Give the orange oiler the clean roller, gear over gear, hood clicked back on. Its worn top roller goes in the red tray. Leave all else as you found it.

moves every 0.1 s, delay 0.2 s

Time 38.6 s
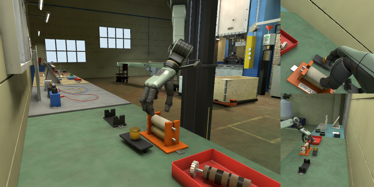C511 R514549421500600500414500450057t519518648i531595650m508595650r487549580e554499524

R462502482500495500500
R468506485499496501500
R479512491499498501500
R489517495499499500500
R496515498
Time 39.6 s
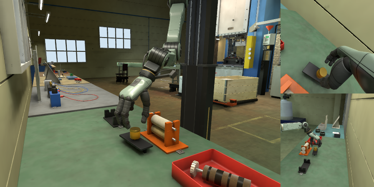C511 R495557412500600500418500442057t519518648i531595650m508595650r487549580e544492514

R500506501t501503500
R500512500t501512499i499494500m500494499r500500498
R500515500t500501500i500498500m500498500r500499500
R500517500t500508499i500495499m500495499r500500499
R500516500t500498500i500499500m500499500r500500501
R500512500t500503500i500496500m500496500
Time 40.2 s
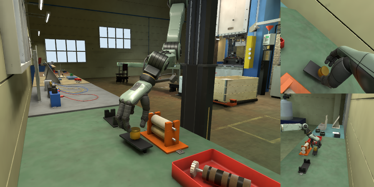C511 R495564412500600500418500442047t520524648i530590650m508590649r487548579e543491513

R500508501t500504501i500494501m500494501
R500504501t500508501i500490501m500491501
Rt500502500i500497500m500497500
Rt500510498i500495499m500495498r500500499
Rt502526492i499488496m500489495r500500497
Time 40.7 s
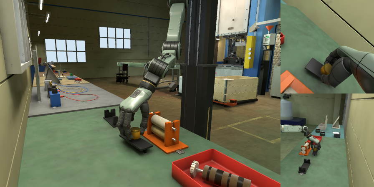C511 R495568412500600500418500442033t520530649i531582651m508582650r487548580e543490512

Rt504540485i498480494m500482493r500500496
Rt505540484i497479493m499481492
R500498500t505540484i497478493m499479492r500500497
R500494500r500500497
R500487500r500500497
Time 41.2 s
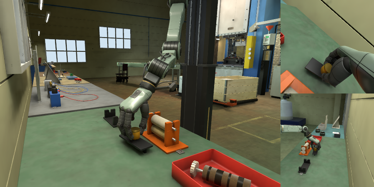C511 R495568412500600500418500442028t520534648i531582650m507581649r487548576e543490513

R500476500t505540483r500501497
R500465500
R500458500r500501497
R501457501
R504460502r500501497
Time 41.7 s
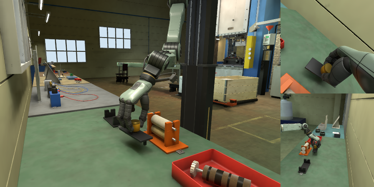C511 R495554412500600499418500442028t520534648i531581650m508581649r487550571e544492515

R509466504501501500500
R519477508501502500500
R529487512501503500500r500501499
R539495516501505500500
R543498519500506500500
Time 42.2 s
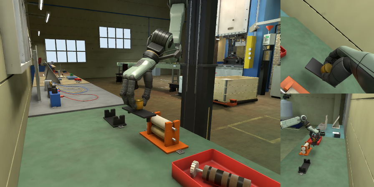C511 R501539415500600500417500444028t520534648i531581650m508581650r487551568e548495518

R538500517500505500500
R530501513501503500500
R519503508501502499500
R510505504
R504506501
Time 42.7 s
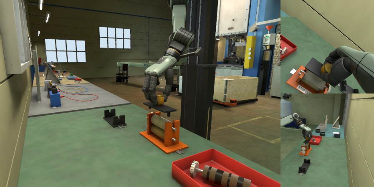C511 R521539423500600499413499452028t520534648i531581650m508581650r487551567e556500526

R501507501
R500504501
hold
hold
R500501501
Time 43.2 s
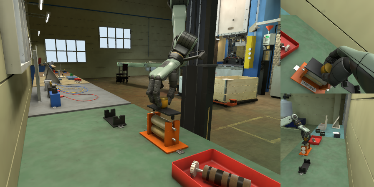C511 R522541424500600500412500452028t520534648i531581650m508581650r487551567e557500526

R501503502501500501500
R501505502
R500506501
R500507500
R500507500
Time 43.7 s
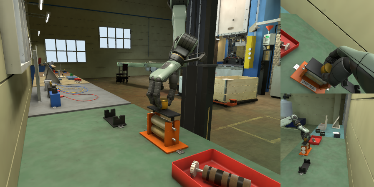C511 R522544424499600501412500452028t520534648i531581650m508581650r487551567e557500527

R500507500
R500507500
R500507500
R500507500
R500508501
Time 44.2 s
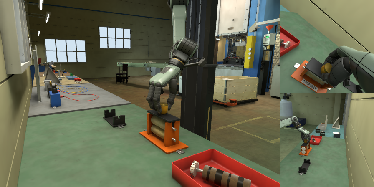C511 R522548424499600501412500452028t520534648i531581650m508581649r487551567e557501527

R500512501
R500515501
R500518501
hold
R500517501
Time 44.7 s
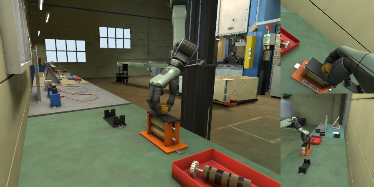C511 R522548424499600499412499452028t520534648i531581650m507580649r487551567e557500527

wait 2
R500509501t502521494i498489498m500490497
R500502501t501500500i500500501m500499500
R500501501t500499500i500500499m500500499
R501501501i500500499m500501500
Rt500501500i500501500
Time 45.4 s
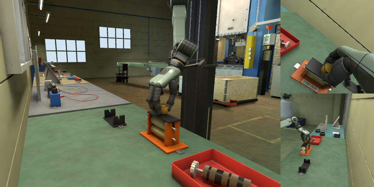C511 R522548424499600500412500452031t520532648i532582650m507581650r487551567e557501527

Rt500500499i500501500m500501500
Rt500495500i499504500m500504500r500500501
Rt500491500i499508500m500509500r500498506
Ri499509500m501509500r500497508
Rt500496501i499503500m501503500r500497508
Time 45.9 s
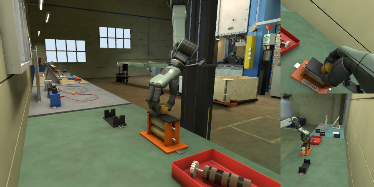C511 R522548424499600501412500452038t520529648i531586650m507585649r487551568e557501527

Ri500498500m501498500r500499506
R499499500t500497500i500501500m500501500r500500504
R499494500499500500500t500494500i500505500m500505500
R500487500t500491500i500509500m500509500r500500502
R500477500t500489500i500510500m500510500r500500501
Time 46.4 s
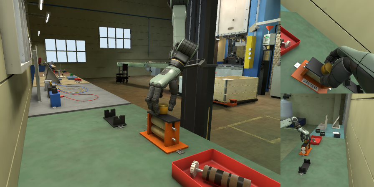C511 R522547424499600500412500452054t520520649i531593650m508593650r487548579e557501528

R501467501
R505461503m500504500
R511461506
R519468510
R524478513501500499500
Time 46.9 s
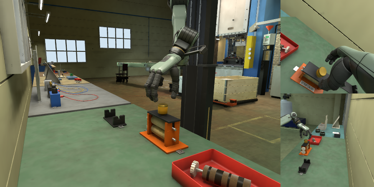C511 R523532425499600499412499452074t520510649i531603650m508603650r487548580e558500526

R520489511
R513497507
R506500503
hold
hold
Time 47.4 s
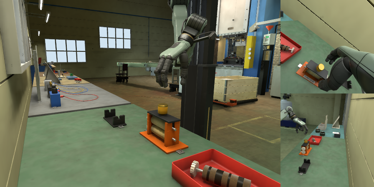C511 R533523430500600500412500452074t520509649i531603650m508603650r487548580e560501528

hold
hold
hold
hold
hold
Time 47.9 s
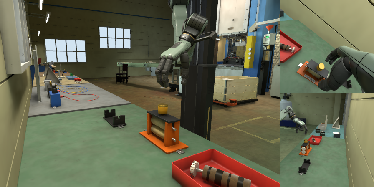C511 R533523430500600500412500452074t520509649i531603650m508603650r487548580e560501527

hold
hold
hold
hold
hold
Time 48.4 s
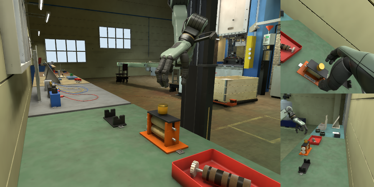C511 R533523430500600500412500452074t520509649i531603650m508603650r487548580e560501527

done
